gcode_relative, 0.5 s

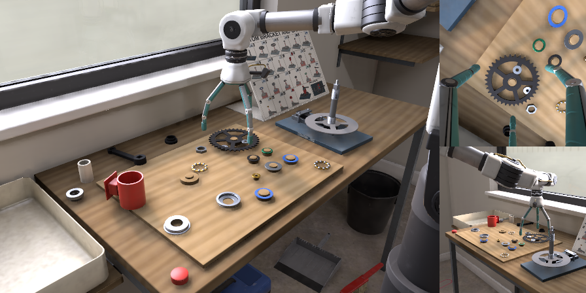R 593 -336 61, 0 0 -100, -6 100 0, 168, tips 0 -91 200, 78 45 200, -78 46 200. Base. Camera 1 506 532, 54 -70 -46, -79 -61 0

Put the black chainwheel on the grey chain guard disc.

G91 G1 X1.0 Y-0.8 Z-29.5 A0.0 B0.0 C0.0 S168.0
